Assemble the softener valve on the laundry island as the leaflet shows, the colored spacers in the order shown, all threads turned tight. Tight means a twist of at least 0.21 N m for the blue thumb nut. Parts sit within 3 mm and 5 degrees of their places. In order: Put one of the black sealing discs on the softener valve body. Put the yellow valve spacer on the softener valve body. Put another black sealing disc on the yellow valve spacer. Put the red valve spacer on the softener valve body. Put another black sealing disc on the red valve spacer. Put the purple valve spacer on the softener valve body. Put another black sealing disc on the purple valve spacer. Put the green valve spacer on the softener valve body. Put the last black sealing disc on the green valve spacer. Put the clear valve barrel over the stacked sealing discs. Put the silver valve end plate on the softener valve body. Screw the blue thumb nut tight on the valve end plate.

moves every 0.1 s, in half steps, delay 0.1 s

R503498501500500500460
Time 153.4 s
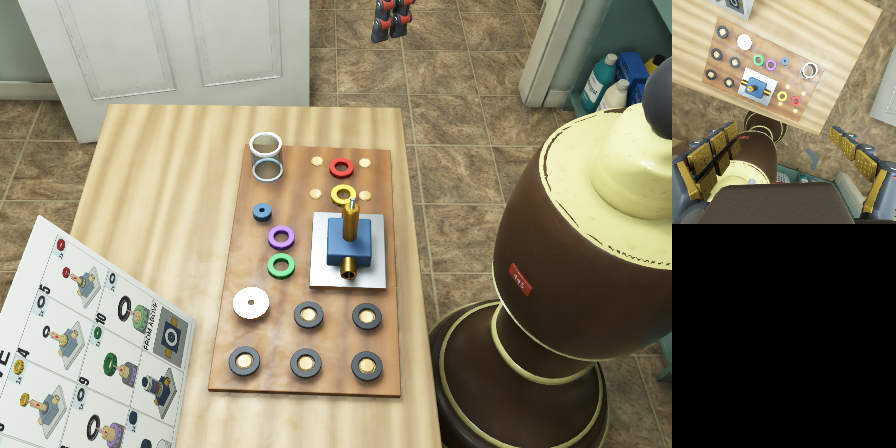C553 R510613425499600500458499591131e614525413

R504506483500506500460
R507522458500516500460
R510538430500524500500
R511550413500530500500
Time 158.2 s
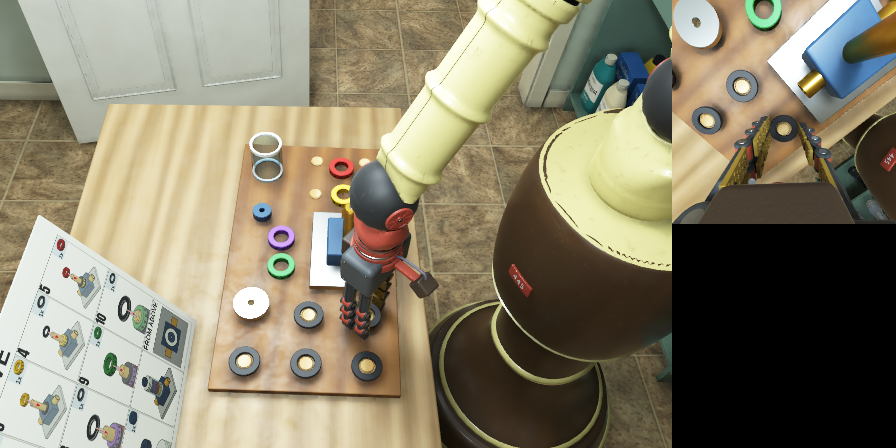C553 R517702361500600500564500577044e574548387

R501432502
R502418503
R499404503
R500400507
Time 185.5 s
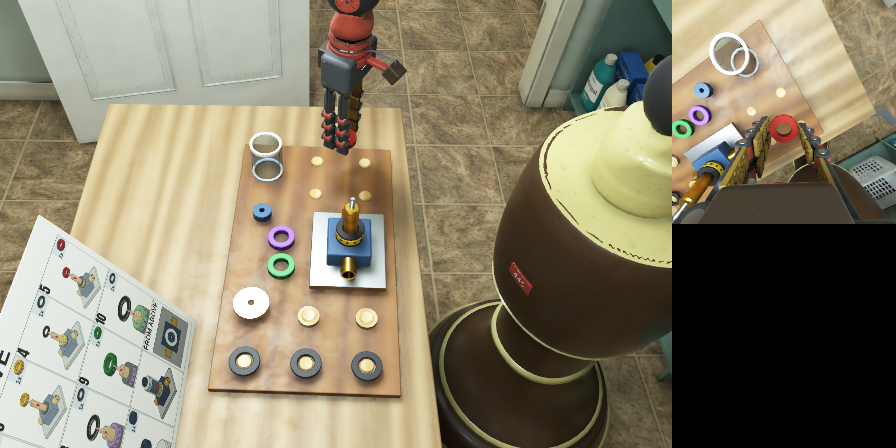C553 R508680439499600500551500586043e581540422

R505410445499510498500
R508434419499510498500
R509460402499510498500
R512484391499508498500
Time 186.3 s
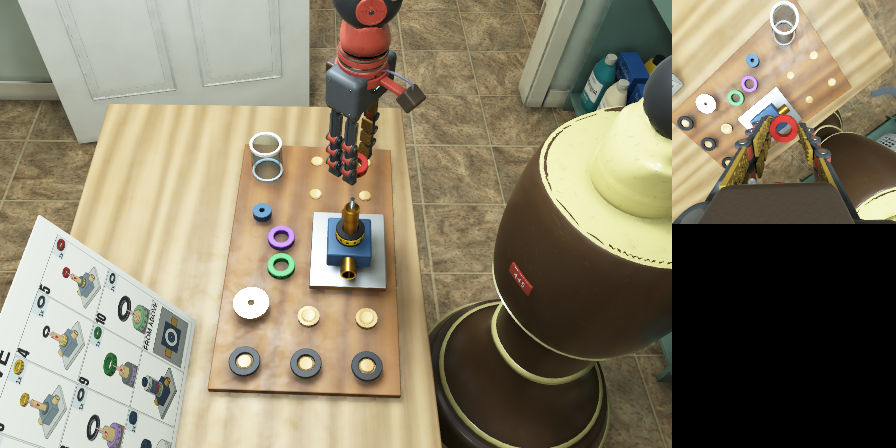C553 R511664402500600501562499579043e595532409

R507500436497504499500
R505500466
hold
hold
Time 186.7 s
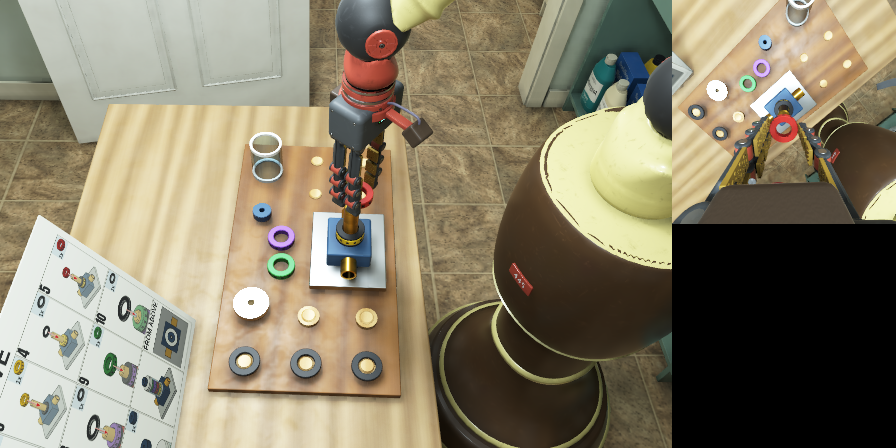C553 R512664390500600500564500577043e595532405

hold
hold
hold
R498514504
R494530509
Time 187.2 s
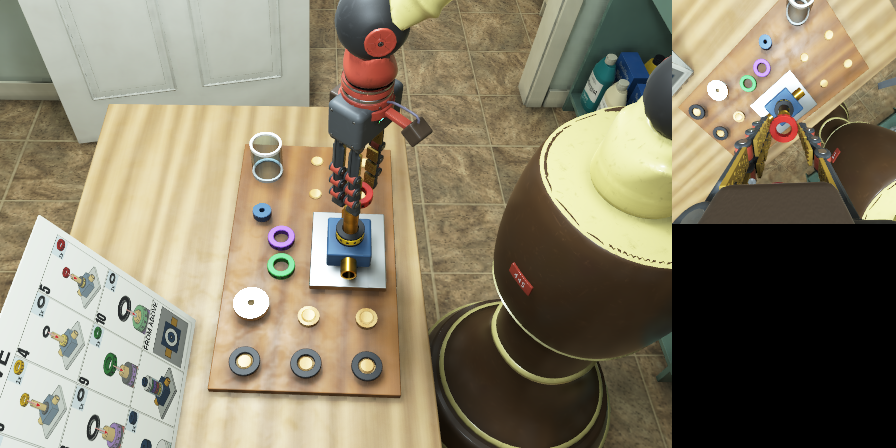C553 R512664391500600500564500577043e595532405

R494534509
R497526507
R502518503
R504514502
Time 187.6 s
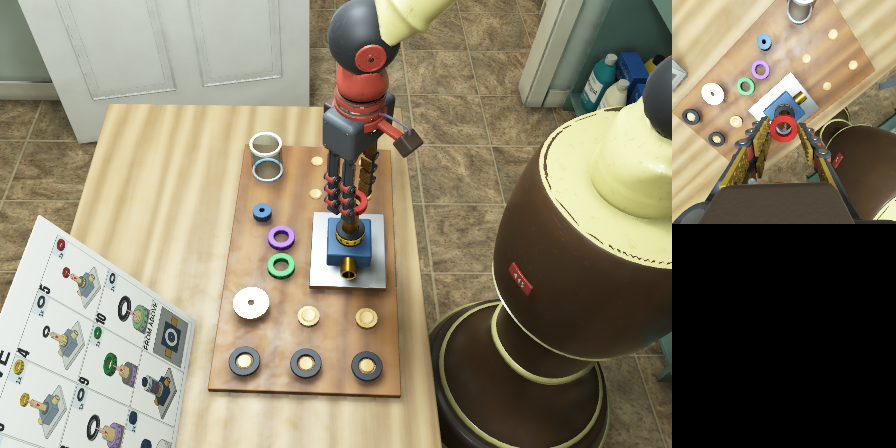C553 R510671392500600500564500577043e590535405

R503516501
R503522501
R502532499
R503540501
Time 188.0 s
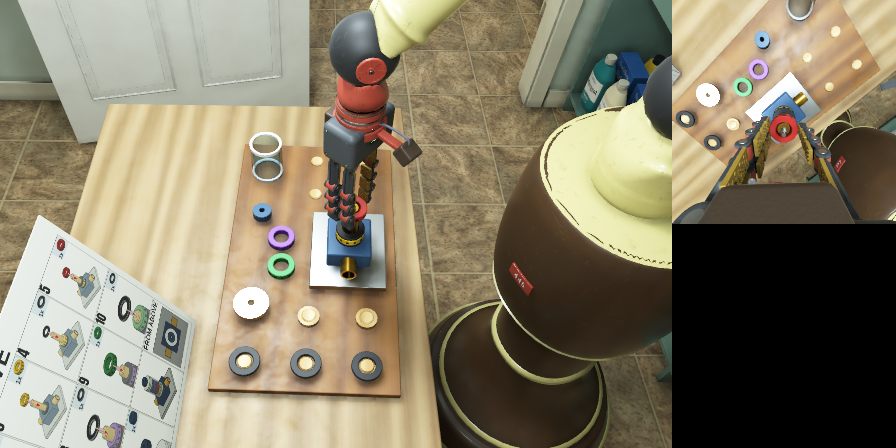C553 R510675392500600500564500577043e588536405

R503542501
R503534501500502500517
R503518501
R503506501
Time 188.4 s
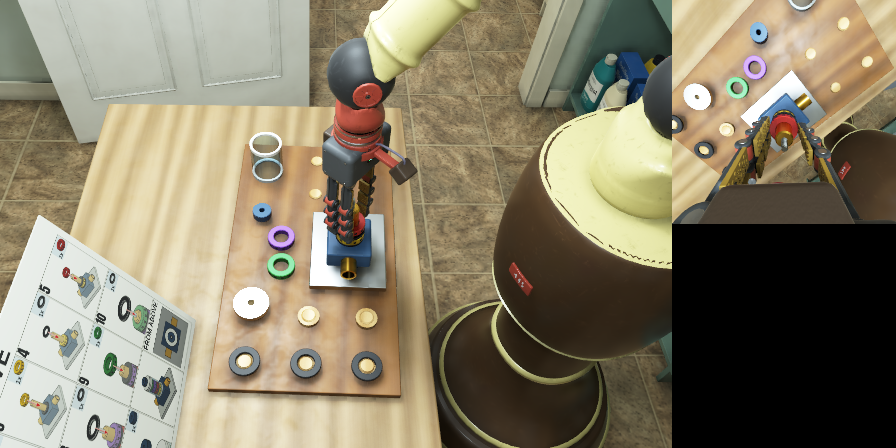C553 R510684392501600500564500577043e582539404

hold
hold
hold
hold
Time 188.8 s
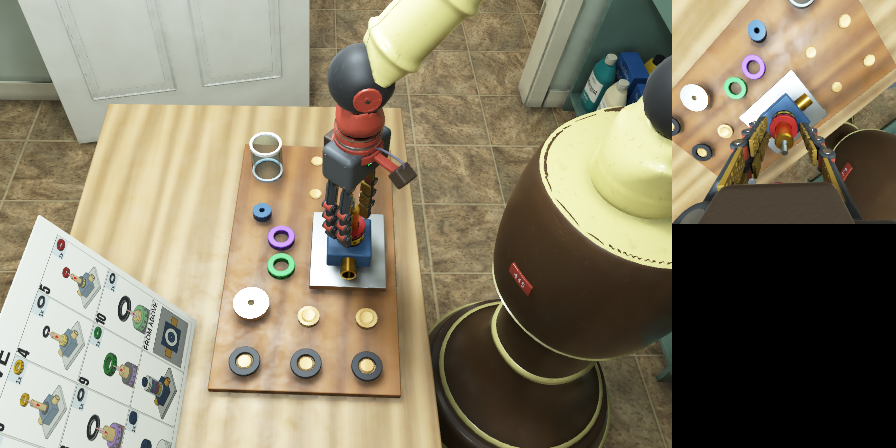C553 R510685392500600500564500576055e582540404

hold
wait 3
R502496503
hold
hold
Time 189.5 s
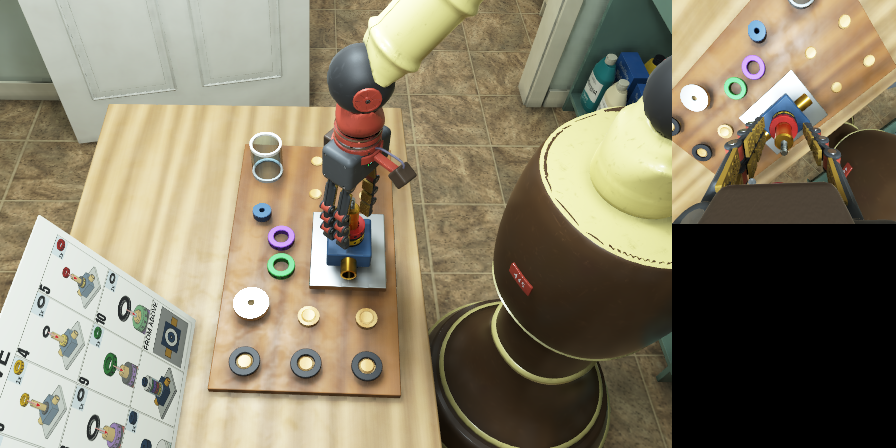C553 R510685392500600500564500576060e582540404

hold
R503468501
R502436499
R502406496
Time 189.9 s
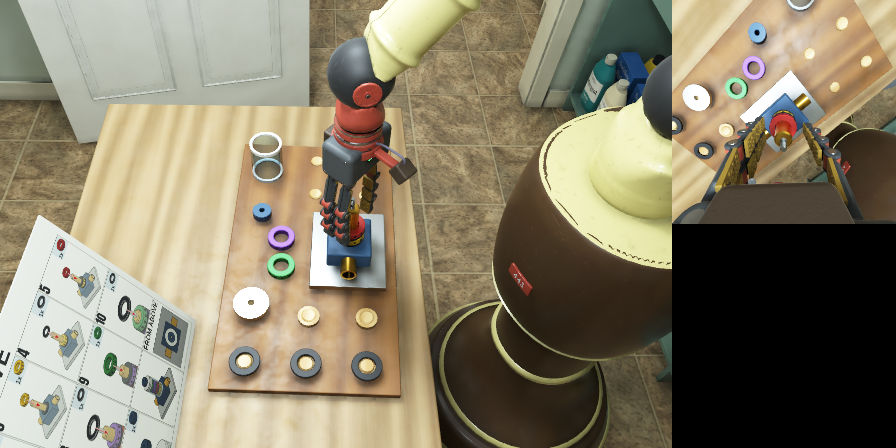C553 R510681392500600500564500576060e583539404

R504398491
R507416458500500500500
R509448424
R510478399
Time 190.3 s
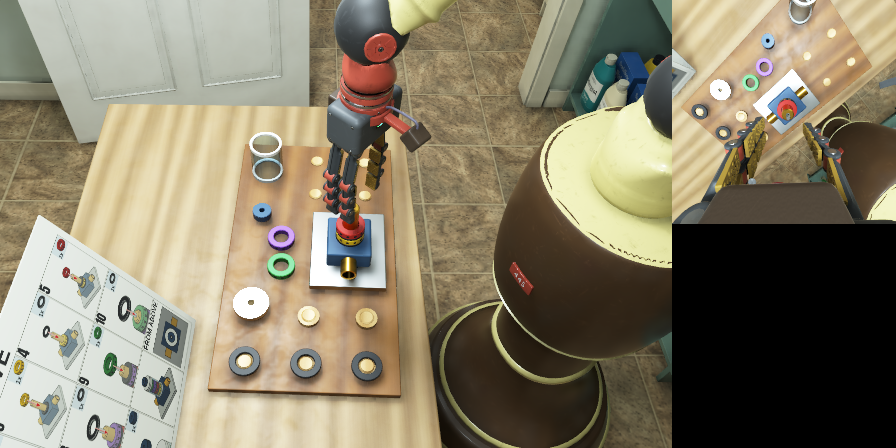C553 R511663386500600500564500576060e594533405

R511496389
R513504388
R516506391
R516516393
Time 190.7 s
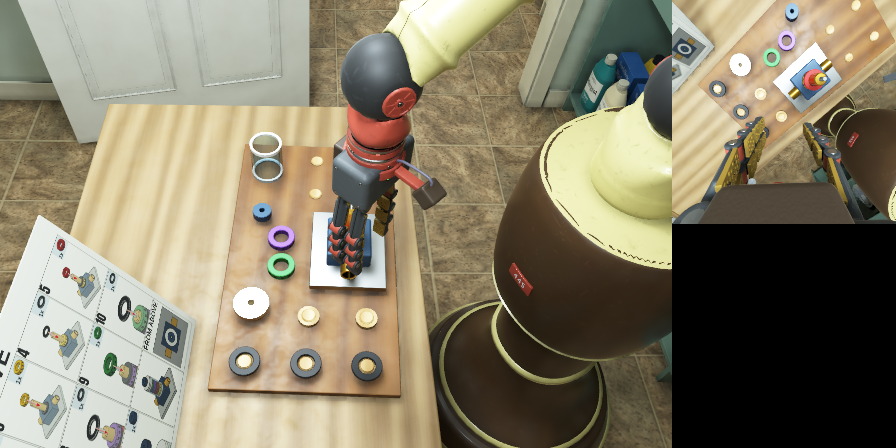C553 R513663363500600501564499576060e594533397

R515530399
R510556418
R507576439
R505576466
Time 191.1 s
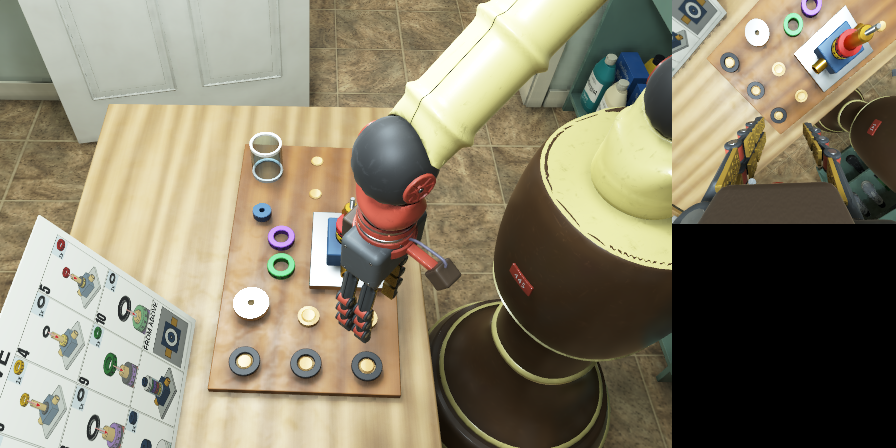C553 R516671343500600501564499576060e589538388

R504558488
R503530501
R502508503
hold
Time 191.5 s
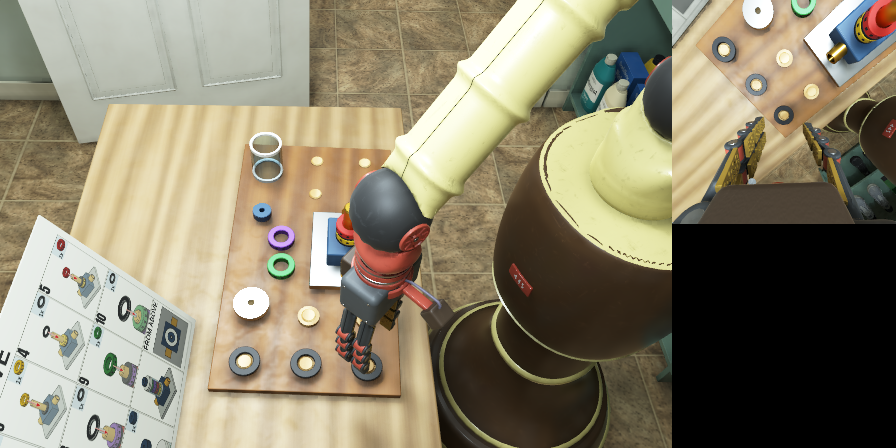C553 R516682340500600500564500576060e583543382

hold
hold
hold
R499498503
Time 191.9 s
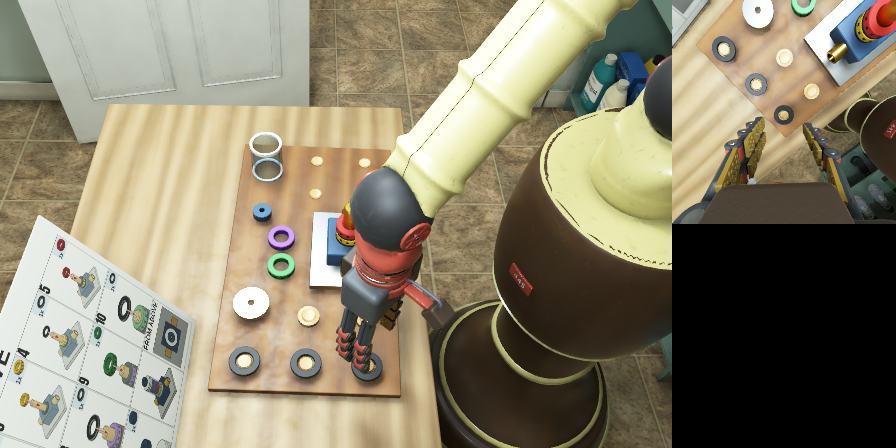C553 R516682340500600500564500576060e583543382

hold
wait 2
R502516503
R502538503
R501554502
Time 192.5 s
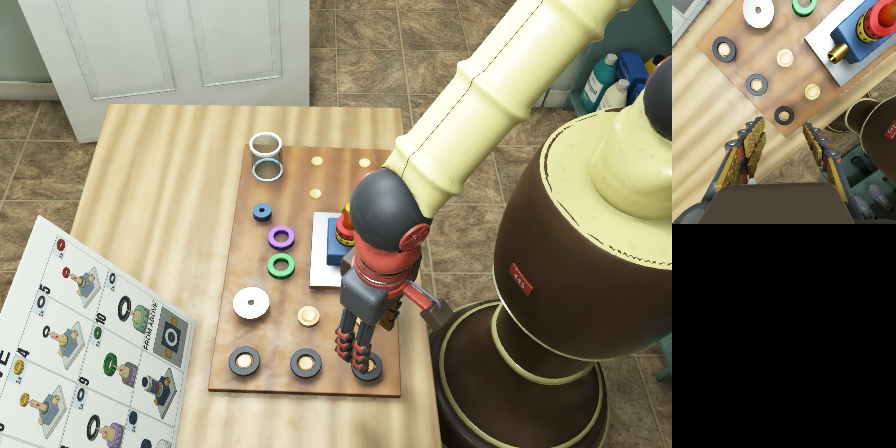C553 R516683340500600500564500576060e582543382

R500554500
R501548502
R502540503
R503532505
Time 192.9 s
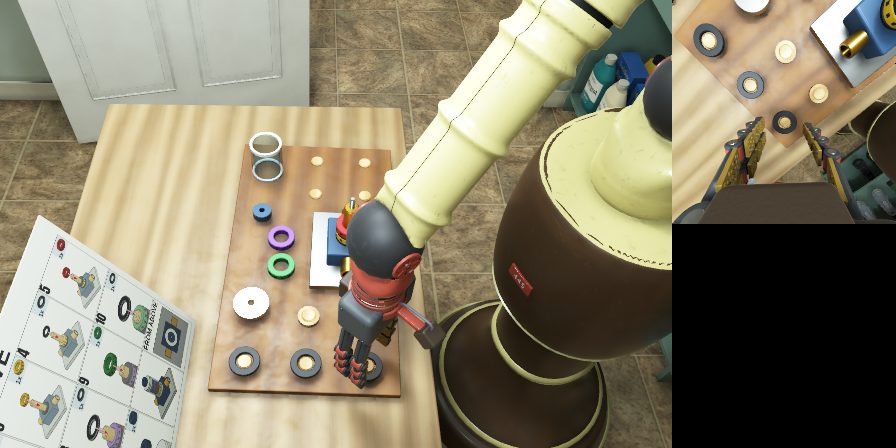C553 R516695340501600500564500576060e576549378

R502528503499500503475
R501518502
R501508502
hold
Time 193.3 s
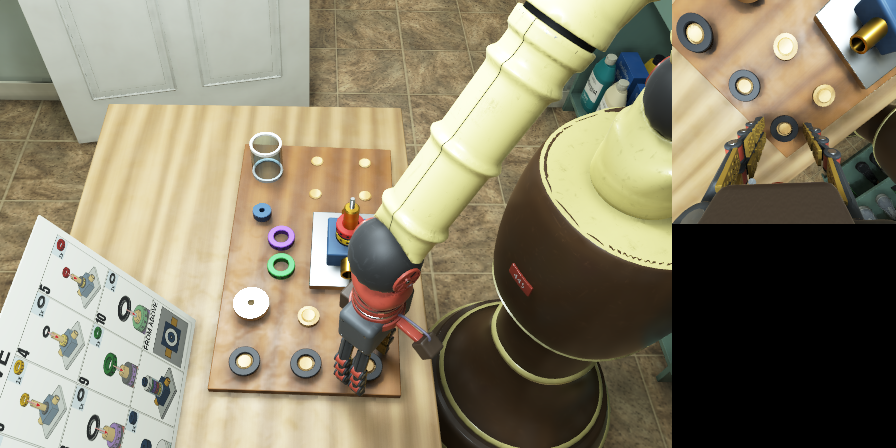C553 R516702340500600500564500576060e574552376

hold
hold
hold
hold
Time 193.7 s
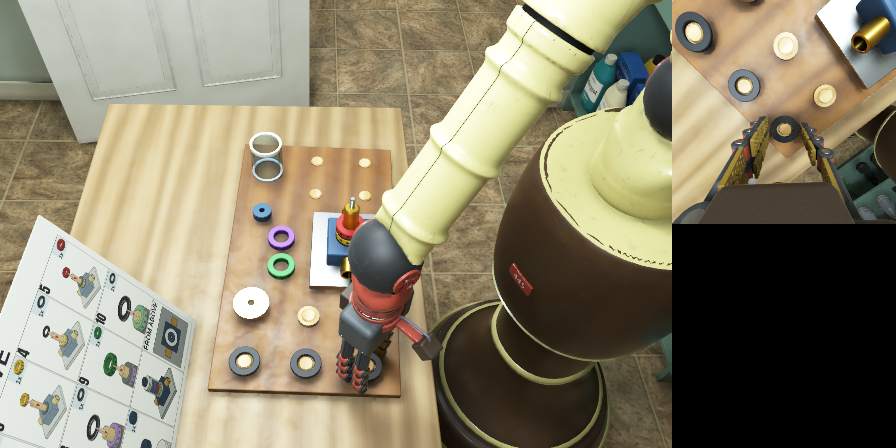C553 R516702340500600500564500576045e573552376

hold
R501476502
R501452502
R502422503
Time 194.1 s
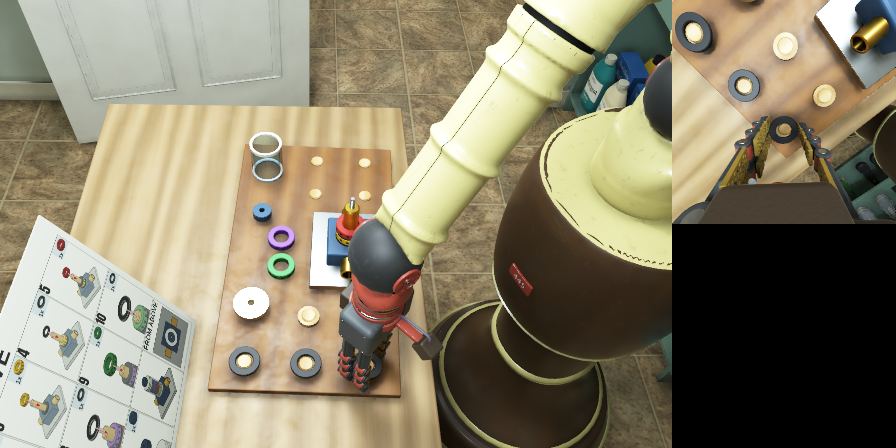C553 R516701340500600500564500576043e574551377

R502402503
R500388507
R499390517
R497398540
